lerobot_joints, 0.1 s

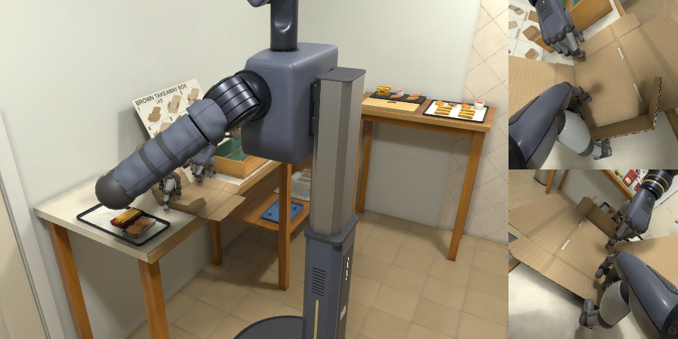R joints 59 47 -93 97 102 -39 -61, 431 -116 872, 0 7 -100, -3 100 7, 25, tips 17 19 107, 16 74 108, 6 43 74, -10 41 66, -22 39 59. L joints 46 40 -76 107 60 -57 -12, 423 79 882, -3 14 -99, -28 95 15, 58, tips 15 2 124, 15 -98 125, 6 -44 74, -10 -40 66, -21 -39 59. Torso joints 808. Base. Camera -469 1005 1591, 47 -77 -43, -86 -51 -2
{"right_j1.pos": 58.7, "right_j2.pos": 47.5, "right_j3.pos": -92.7, "right_j4.pos": 96.9, "right_j5.pos": 102.4, "right_j6.pos": -39.3, "right_j7.pos": -60.7, "right_grip.pos": 26, "right_thumb_x.pos": 17.5, "right_thumb_y.pos": 18.8, "right_thumb_z.pos": 106.8, "right_index_x.pos": 16.3, "right_index_y.pos": 74.1, "right_index_z.pos": 107.9, "right_middle_x.pos": 6.1, "right_middle_y.pos": 43.3, "right_middle_z.pos": 73.8, "right_ring_x.pos": -9.9, "right_ring_y.pos": 40.7, "right_ring_z.pos": 66.3, "right_little_x.pos": -21.7, "right_little_y.pos": 39.0, "right_little_z.pos": 59.1, "left_j1.pos": 46.3, "left_j2.pos": 40.4, "left_j3.pos": -75.5, "left_j4.pos": 106.7, "left_j5.pos": 59.7, "left_j6.pos": -56.5, "left_j7.pos": -11.5, "left_grip.pos": 60, "left_thumb_x.pos": 15.1, "left_thumb_y.pos": 2.1, "left_thumb_z.pos": 124.2, "left_index_x.pos": 15.1, "left_index_y.pos": -97.8, "left_index_z.pos": 124.9, "left_middle_x.pos": 6.4, "left_middle_y.pos": -43.8, "left_middle_z.pos": 73.9, "left_ring_x.pos": -9.8, "left_ring_y.pos": -40.1, "left_ring_z.pos": 65.9, "left_little_x.pos": -21.3, "left_little_y.pos": -39.4, "left_little_z.pos": 59.1, "t1.pos": 808.3, "forward.pos": 0.0, "left.pos": 0.0, "turn_left.pos": 0.0}

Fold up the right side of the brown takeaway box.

{"right_j1.pos": 60.2, "right_j2.pos": 46.7, "right_j3.pos": -92.9, "right_j4.pos": 98.7, "right_j5.pos": 101.0, "right_j6.pos": -39.7, "right_j7.pos": -57.1, "right_grip.pos": 9, "right_thumb_x.pos": 17.9, "right_thumb_y.pos": 24.3, "right_thumb_z.pos": 104.4, "right_index_x.pos": 16.2, "right_index_y.pos": 74.1, "right_index_z.pos": 107.9, "right_middle_x.pos": 6.1, "right_middle_y.pos": 42.8, "right_middle_z.pos": 74.1, "right_ring_x.pos": -9.9, "right_ring_y.pos": 40.8, "right_ring_z.pos": 66.3, "right_little_x.pos": -21.5, "right_little_y.pos": 39.0, "right_little_z.pos": 59.1, "left_j1.pos": 46.4, "left_j2.pos": 39.7, "left_j3.pos": -76.1, "left_j4.pos": 105.7, "left_j5.pos": 59.4, "left_j6.pos": -57.4, "left_j7.pos": -11.4, "left_grip.pos": 65, "left_thumb_x.pos": 15.1, "left_thumb_y.pos": 2.0, "left_thumb_z.pos": 124.2, "left_index_x.pos": 16.1, "left_index_y.pos": -105.8, "left_index_z.pos": 122.9, "left_middle_x.pos": 6.4, "left_middle_y.pos": -43.3, "left_middle_z.pos": 73.6, "left_ring_x.pos": -9.9, "left_ring_y.pos": -40.1, "left_ring_z.pos": 65.1, "left_little_x.pos": -20.6, "left_little_y.pos": -39.4, "left_little_z.pos": 58.8, "t1.pos": 807.8, "forward.pos": 0.0, "left.pos": 0.0, "turn_left.pos": 0.0}
